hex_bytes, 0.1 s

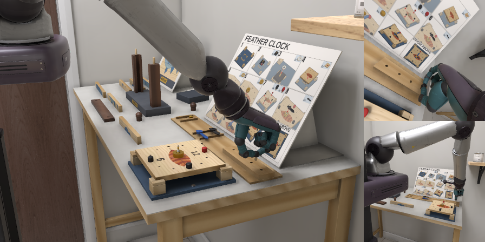R 160 365 804, 6 100 -1, 93 -5 37, 2, tips 17 34 106, 20 57 108, 7 45 63, -10 43 56, -22 42 51. Base. Camera 410, -1 32 95, 100 2 0

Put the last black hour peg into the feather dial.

8A777A77778B7B380DFFF800800800800800800800800800800800800800800800800800800
